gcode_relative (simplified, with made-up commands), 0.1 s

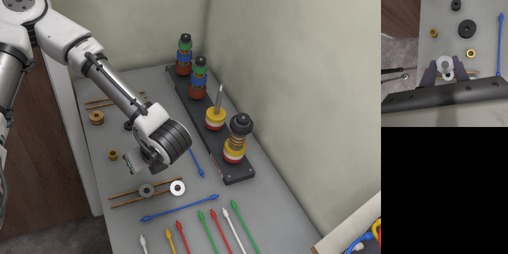R 583 -25 906, 15 50 -85, 96 -29 0, 36. Base. Camera 250 -369 1555, 57 36 -74, 61 -79 8

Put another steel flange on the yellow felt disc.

G91 G1 X10.6 Y-1.3 Z5.9 A0.2 B0.0 C-4.0 S25.8
